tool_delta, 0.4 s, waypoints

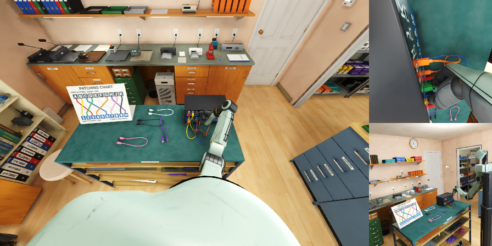R 103 681 617, -74 26 62, 1 93 -37, 0, tips 14 52 146, 23 74 151, 8 54 76, -13 51 67. Base. Head 30 52. Camera 1677, 0 79 62, 100 0 0

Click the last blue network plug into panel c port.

R499499508504515499500t510527488i504465484m500500501r500499501 B500500500 E500500
